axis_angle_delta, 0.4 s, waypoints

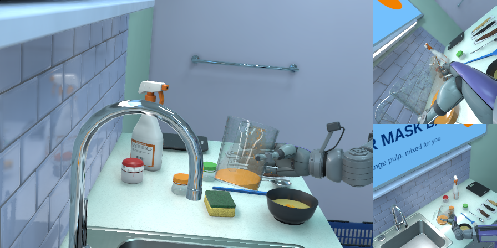R 469 481 1104, 79 61 -3, 60 -78 -16, 93, tips 15 -13 121, 21 114 113, 4 106 122, -13 103 120, -28 100 99. Camera 158 1519 1436, 40 -88 -25, -90 -44 9

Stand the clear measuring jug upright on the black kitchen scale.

position: 4.5 2.9 2.6; rotation: -0.44 -0.19 0.88 17.7; thumb: -0.1 2.4 0.2; index: 0.1 -1.0 0.4; middle: 0.0 -1.2 0.2; ring: 0.2 -1.2 0.2; little: 0.0 0.0 0.0
